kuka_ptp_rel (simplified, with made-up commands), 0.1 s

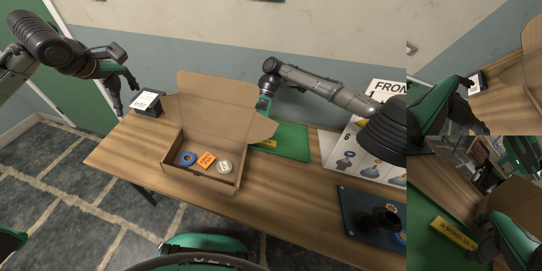R joints 83 23 -86 52 110 -104 -137, 517 -147 59, 3 11 -99, -97 26 0, 52, tips 15 13 125, 24 81 126, 7 80 126, -10 41 65, -21 39 59. L joints 42 62 -22 126 54 -89 41, 482 262 218, 0 0 -100, -100 0 0, 96, tips 15 12 123, 23 -106 124, 6 -106 125, -10 -40 67, -22 -39 60. Torso joints 242. Base. Head 5 45. Camera 135 6 507, 61 6 -79, 8 -100 -1

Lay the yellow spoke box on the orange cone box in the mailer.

R: PTP_REL {A1 -0.31, A2 -0.32, A3 -0.04, A4 -0.72, A5 -0.25, A6 0.16, A7 -0.52}
R: GRIP(41.9)
R: SET_index({index_x 0.4, index_y -1.1, index_z 0.0})
